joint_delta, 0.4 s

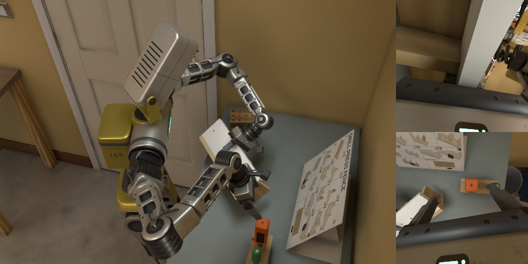R joints 142 66 -123 130 -87 76 61, 399 -250 319, 42 0 -91, 0 -100 0, 110. L joints 84 34 -105 94 -42 84 -20, 295 77 155, -76 -31 -57, -54 -19 82, 18. Torso joints 469. Base. Camera 302 -1019 1445, -6 69 -73, 100 4 -5

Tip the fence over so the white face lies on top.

R500501499502499500501500 L443525535429609515487482 B500500500
